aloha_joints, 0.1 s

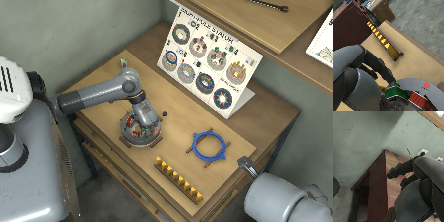R joints 63 84 -34 104 -100 82 -145, 555 -243 495, 0 0 -100, 100 0 0, 71, tips 17 -13 122, 29 105 124, 6 44 75, -13 40 67. L joints -18 27 5 117 63 -84 -66, 377 295 77, 1 -1 -100, -34 94 -1, 16, tips 16 -22 123, 25 -66 125, 6 -45 64, -14 -43 56. Torso joints 861. Base. Camera 241 -393 1200, 17 55 -82, 95 -31 -1
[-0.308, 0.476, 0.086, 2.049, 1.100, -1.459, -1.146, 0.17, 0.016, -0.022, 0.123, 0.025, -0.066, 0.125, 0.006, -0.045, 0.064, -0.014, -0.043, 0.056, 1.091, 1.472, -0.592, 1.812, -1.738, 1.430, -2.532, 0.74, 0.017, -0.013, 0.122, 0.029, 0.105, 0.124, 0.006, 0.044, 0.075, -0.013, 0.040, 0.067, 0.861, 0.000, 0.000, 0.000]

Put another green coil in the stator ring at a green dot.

[-0.308, 0.474, 0.081, 2.040, 1.096, -1.451, -1.154, 0.02, 0.020, -0.041, 0.118, 0.023, -0.047, 0.119, 0.006, -0.045, 0.064, -0.013, -0.043, 0.056, 1.090, 1.473, -0.591, 1.812, -1.737, 1.429, -2.533, 0.74, 0.017, -0.013, 0.122, 0.029, 0.105, 0.123, 0.006, 0.044, 0.075, -0.013, 0.040, 0.068, 0.861, 0.000, 0.000, 0.000]
